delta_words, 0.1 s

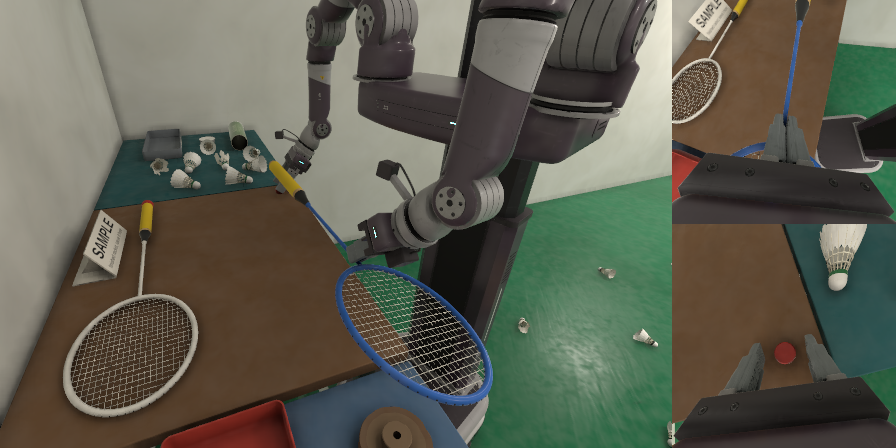R -174 460 1041, -58 80 -16, -27 1 96, 58. L 43 334 477, -51 71 49, 83 25 50, 6. Base. Camera 490, 1 50 86, 100 -2 0

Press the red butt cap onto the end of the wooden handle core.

R left 5 down 6 near 1 tipaway 0 L right 1 tipaway 0 close 5 B500500500
